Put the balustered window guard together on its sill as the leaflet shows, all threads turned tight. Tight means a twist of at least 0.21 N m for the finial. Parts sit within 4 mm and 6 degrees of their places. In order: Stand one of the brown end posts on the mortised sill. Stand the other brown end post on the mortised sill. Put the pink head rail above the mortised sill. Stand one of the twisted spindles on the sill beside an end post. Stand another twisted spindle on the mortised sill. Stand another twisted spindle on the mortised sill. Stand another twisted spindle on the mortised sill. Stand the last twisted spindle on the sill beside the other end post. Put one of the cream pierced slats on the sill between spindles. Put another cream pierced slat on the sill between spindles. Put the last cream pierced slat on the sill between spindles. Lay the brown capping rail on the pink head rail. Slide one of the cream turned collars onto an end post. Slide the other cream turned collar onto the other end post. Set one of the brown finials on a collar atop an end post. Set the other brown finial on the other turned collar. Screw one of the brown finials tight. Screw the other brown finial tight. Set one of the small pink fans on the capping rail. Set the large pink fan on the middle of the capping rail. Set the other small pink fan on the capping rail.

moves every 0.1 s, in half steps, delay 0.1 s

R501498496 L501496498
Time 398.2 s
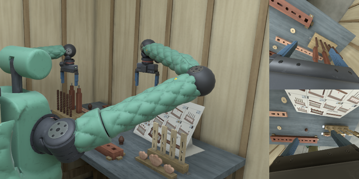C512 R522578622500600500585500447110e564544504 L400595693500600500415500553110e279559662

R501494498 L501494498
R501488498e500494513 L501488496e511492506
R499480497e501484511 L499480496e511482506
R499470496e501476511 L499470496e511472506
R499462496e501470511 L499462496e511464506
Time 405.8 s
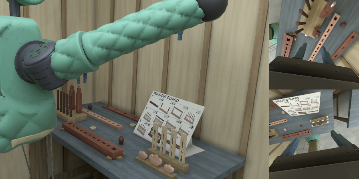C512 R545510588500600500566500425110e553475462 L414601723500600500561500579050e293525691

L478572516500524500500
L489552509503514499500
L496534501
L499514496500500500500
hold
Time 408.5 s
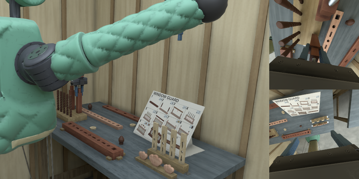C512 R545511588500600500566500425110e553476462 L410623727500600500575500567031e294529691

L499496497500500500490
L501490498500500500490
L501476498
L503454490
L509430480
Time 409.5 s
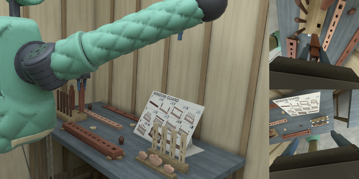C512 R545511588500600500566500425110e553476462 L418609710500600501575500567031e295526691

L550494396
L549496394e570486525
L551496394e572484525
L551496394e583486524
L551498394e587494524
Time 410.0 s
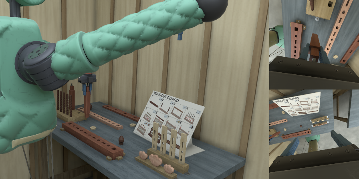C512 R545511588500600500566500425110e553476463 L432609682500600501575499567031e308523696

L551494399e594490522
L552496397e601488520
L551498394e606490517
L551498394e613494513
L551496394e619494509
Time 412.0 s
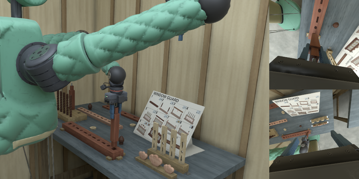C512 R546511587500600500566500425110e552476463 L483612581500600500575500567031e419521684

hold
hold
hold
hold
hold
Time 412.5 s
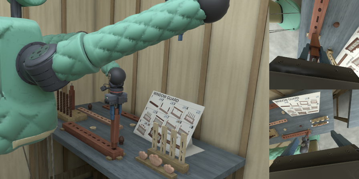C512 R546511587500600500566500425110e552476462 L483612582500600500575500567031e419521684

L495498503
hold
hold
L496496499
hold
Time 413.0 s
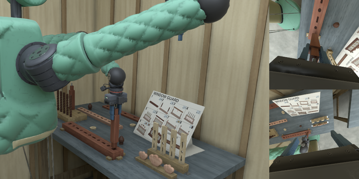C512 R546511588500600500566500425110e552476463 L483612582500600500575500567031e419521684

L496498499
L496502499
L494508498499500497500
L494512500
L496516501
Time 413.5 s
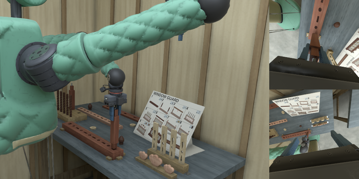C512 R546511587500600500566500425110e552476463 L483614582501600500575500567031e419522684

L498522499
L496528499
L496526499
L498520499
L497510501
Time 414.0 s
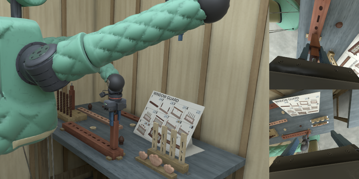C512 R546511587500600500566500425110e552476463 L483621582501600499575500567031e420527684

L496502501
hold
hold
L498500499500500500515
hold
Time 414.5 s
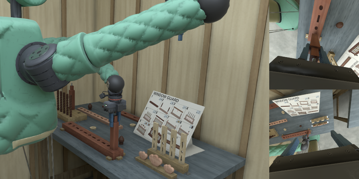C512 R546511587500600500566500425110e552476463 L483622582501600499575500567031e419528684

hold
hold
L496494501
L496482501e497490501
L496466499e498482499
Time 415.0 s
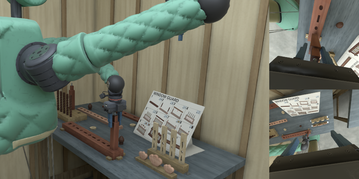C512 R546511587500600500566500425110e552476463 L483621582501600499575500567046e419528684

L496440499e493464502
L497416501
L491404514
L480410529
L464442560
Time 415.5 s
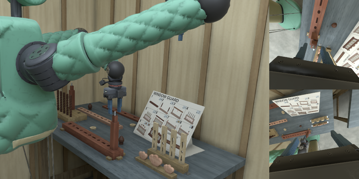C512 R546511587500600500566500425110e553476463 L481602584501600499575499567046e416516685

L449476587e397490545
L440498601
L442502603
L444502597
L444502597501500503504e386510527
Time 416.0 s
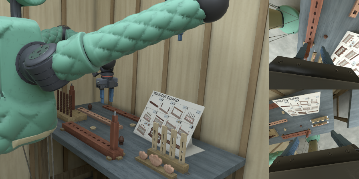C512 R545511588500600500566500425110e552476463 L468598608502600499575500567046e387513697

L444502596e386508520
L446500596e381514518
L442500601e379516512
L443500599e385514505
L444502597e393518499
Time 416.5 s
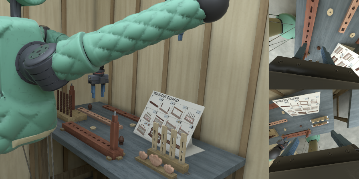C512 R546511587500600500566500425110e553476462 L453599635501600499575500567050e353515702

L446502596e396516496
L445502600e402514490
L445500598e408518487
L446500596e414518485
L444502596e426516483
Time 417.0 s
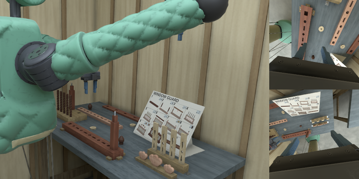C512 R545511588500600500566500425110e553476463 L439600662501600499575500567050e322520700

L447500594e432516482
L446500596e435516481
L446500596e447512481
L446500596
L446498596
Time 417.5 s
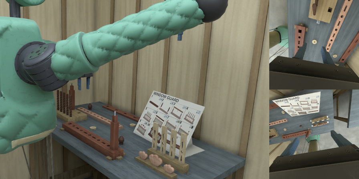C512 R545511588500600500566500425110e553477463 L422601692501600499575500567050e296525692

L446500596
L445500598
L446500596e480500489
L446500596
L449498595
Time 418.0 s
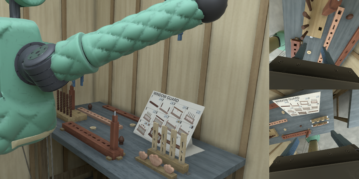C512 R545511588500600500566500425110e553477463 L409602717501600499575500567050e287528688

L445500594
L447500592
L452514585
L458530573
L476546541e520496511
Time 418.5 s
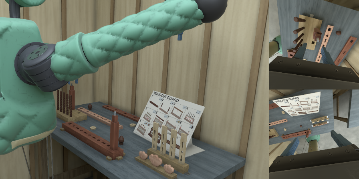C512 R545511588500600500566500425110e553477462 L395605742501600499575500567050e282530685

L491560514
L500552500
L499534496
L499514496
hold
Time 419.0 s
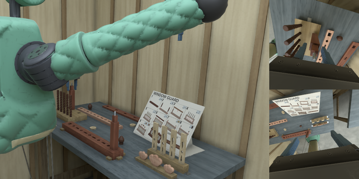C512 R545511588500600500566500425110e553476462 L393618746500600500575500567050e284531686

hold
hold
hold
hold
L503496497
L504496495
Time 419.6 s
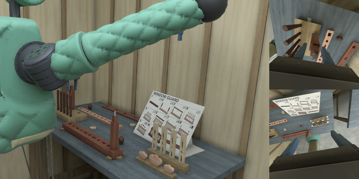C512 R545511588500600500566500425110e553476462 L393618746500600500575500567050e285531686

hold
hold
hold
L499504497
L499514497
L499518497502500501500
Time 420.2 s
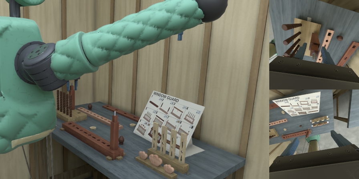C512 R545511588500600500566500425110e553476462 L393619746500600500575500567050e285531687

L497518497
L499510497
hold
hold
L499494496500500500460
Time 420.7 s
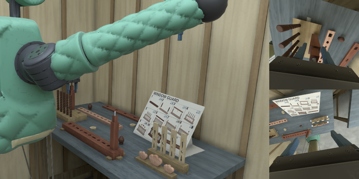C512 R545511588500600500566500425110e553476462 L393623746500600500575500567050e285532687

L499496497500500500460
L499496497500500500460
L499496497500500500468
L499494497
L499484497
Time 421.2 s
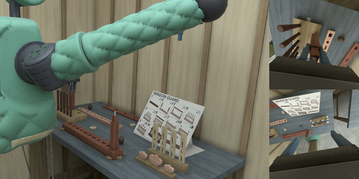C512 R545511588500600500566500425110e553476462 L393623746500600500575500567031e285532687

L501468496
L501440492
L502416486
L504402468
L507402452
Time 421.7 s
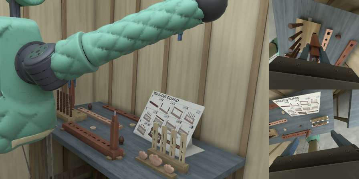C512 R545511588500600500566500425110e553476462 L393609744500600500575500567031e283531685

L511404440
L512408437e499486497
L513408435e502484501
L511406434e504486501
L512412428e504486501
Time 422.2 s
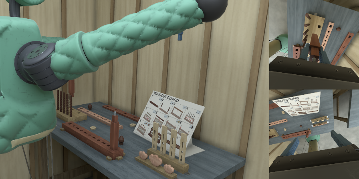C512 R545511588500600500566500425110e553476462 L396584729500600501575499567031e278529682

L515422421
L517452407
L519482395
L520498387498500499500
L518508392
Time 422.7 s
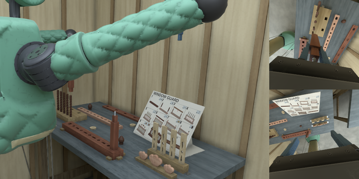C512 R545511588500600500566500425110e553476462 L400572705500600501575499567031e276527681

L515536406
L513566420
L512582428
L512586430
L512584430e526500517
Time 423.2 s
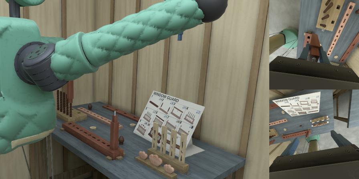C512 R545511588500600500566500425110e553476463 L404587683500600500574500567031e277529682

L511582432e536496520
L509574438
L507568446
L504550468
L500532485
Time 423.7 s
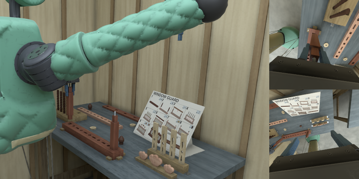C512 R545511588500600500566500425110e553476463 L407609667500600500575500567031e283530686

L499512496
L499500497
hold
hold
L501502496
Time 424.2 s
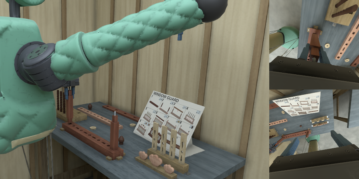C512 R545511588500600500566500425110e553476463 L407612667501600500574500567031e284531686

L501508496
L501512498
L501514498
L499522497
L499526497500500500500
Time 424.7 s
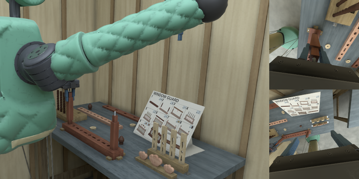C512 R545511588500600500566500425110e553476463 L407616667500600500574500567031e285531687

L499528496
L499520496
L499510496
hold
hold
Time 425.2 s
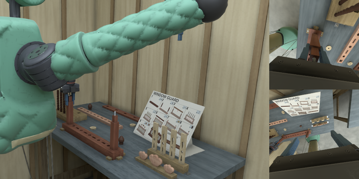C512 R545511588500600500566500425110e553476463 L407622667500600500574500567031e287533688

L501498498500500500515
hold
hold
L499498496
L499490496
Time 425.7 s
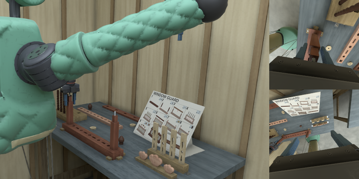C512 R545511588500600500566500425110e553476463 L407622667500600500574500567046e287533688

L499478497
L499456497
L499430496e501482498
L501410498
L503398503
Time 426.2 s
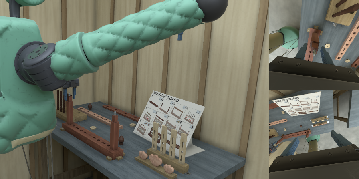C512 R545511588500600500566500425110e553476463 L407611667500600500574500567046e285531687

L516414522
L537450554
L553488576500500500526e560478530
L554518580
L548542572
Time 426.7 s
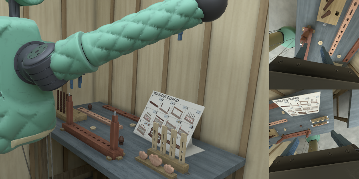C512 R545511588500600500566500425110e553476463 L416597680500600500575500567046e289526689

L541564562
L537574556
L537580556e571504527
L539580556e576506526
L540580557
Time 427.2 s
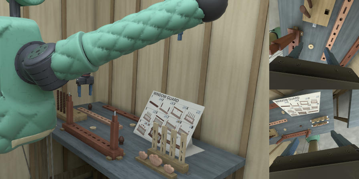C512 R545511588500600500566500425110e553476462 L427616697500600499575501567072e303527695

L539580556
L537578556
L535580555
L537580556e584524519
L535576553
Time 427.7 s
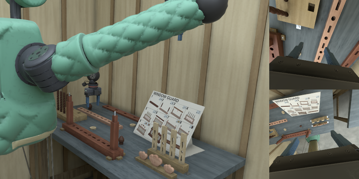C512 R545511588500600500566500425110e552477463 L438639713500600499574501567072e319532700

L533570548
L526556538
L517536524
L508518513
hold
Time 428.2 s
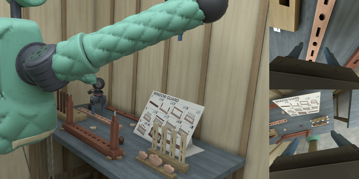C512 R545511588500600500566500425110e552476462 L445654725500600499575500567072e334539702

hold
hold
hold
L501506498
L499516497
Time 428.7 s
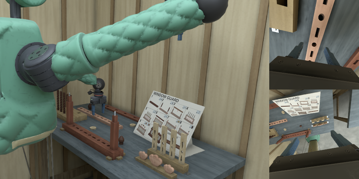C512 R545511588500600500566500425110e552476462 L445654725500600500575500567072e334539702

L499526497502500501500
L499530497
L499526496e533514502
L499516496
L501506498
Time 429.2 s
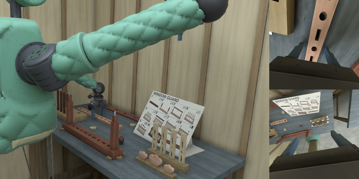C512 R545511588500600500566500425110e553476462 L445662725500600500575500567072e337542702

L499500497
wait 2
L499496497500500500460
L499496497500500500460
L501496498500500500460
L501496498500500500460
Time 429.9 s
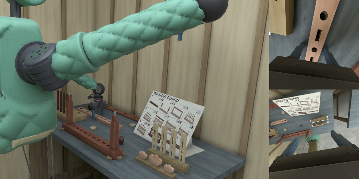C512 R545511588500600500566500425110e553476462 L445663725500600500575500567055e337542702

L499496497500500500490
L499496497500500500490
L499494497500500500490
L499484496
L501470492
L502450475
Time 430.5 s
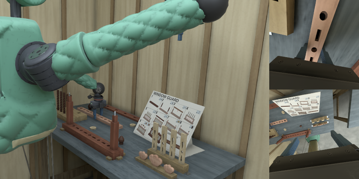C512 R545511588500600500566500425110e553476462 L445661724500600500574500567044e337542702

L500434454
L500426435e494476500
L499424424e494474500
L501422418e494474500
L498428420e496480499
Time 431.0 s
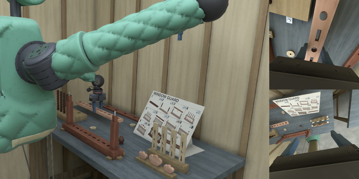C512 R545511588500600500566500425110e553476462 L445644710500600501574499567044e330535702

L500426420e498478499
L501426418e500478500
L500424416e506480500
L501424418e508480501
L502424416e510478501
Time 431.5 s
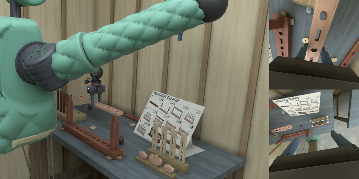C512 R545511588500600500566500425110e553476462 L445625688500600501574499567044e325528701

L500426416e516474501
L501430412
L500436408
L499444405
L500446401
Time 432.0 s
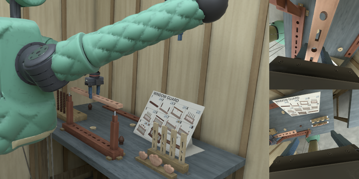C512 R545511588500600500566500425110e552476463 L445607665500600501574499567044e326522701

L500452401e549478505
L503456400e560474504
L502464396e566478504
L501474393e570482504
L499488405
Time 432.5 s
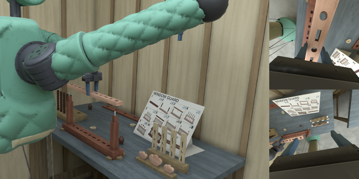C512 R545511588500600500566500425110e553476463 L445597638500600501574499567044e337516702

L499500418
L499514449
L498520480
L497514497
hold
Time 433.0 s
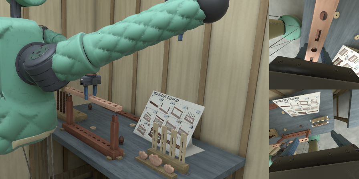C512 R546511588500600500566500425110e553476463 L445600624500600500575500567044e350515702

hold
hold
hold
L499496497
hold
L496498499
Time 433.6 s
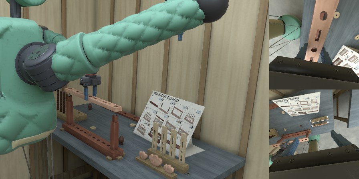C512 R546511588500600500566500425110e552476462 L445600624500600500575500567044e350516702

hold
hold
hold
L498504499
L498514499
L498524499
